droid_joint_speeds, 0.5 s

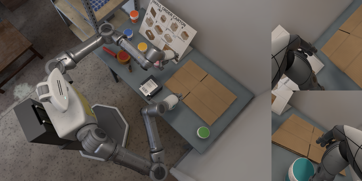R joints 32 60 -35 136 30 -85 62, 587 -260 146, 17 1 -99, 98 5 17, 104, tips 9 -9 133, 25 111 135, 6 111 135, -11 112 131. L joints 81 28 -68 94 49 -84 76, 716 -49 193, 0 0 -100, -99 10 0, 104, tips 9 10 133, 25 -112 135, 6 -113 135, -11 -113 131. Torso joints 651. Base. Camera 284 -457 1374, 12 30 -95, 83 -55 -7

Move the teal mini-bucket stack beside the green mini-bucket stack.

[-0.21, -0.10, -0.11, -0.10, -0.29, 0.18, -0.02, 0.07, 0.001, 0.003, 0.000, 0.000, -0.002, 0.000, 0.000, -0.003, 0.000, 0.000, -0.003, 0.000, 0.00, 0.00, 0.00, 0.00, 0.00, 0.00, 0.00, 0.00, 0.000, 0.000, 0.000, 0.000, 0.000, 0.000, 0.000, 0.000, 0.000, 0.000, 0.000, 0.000, 0.000, 0.000, 0.000, 0.000]
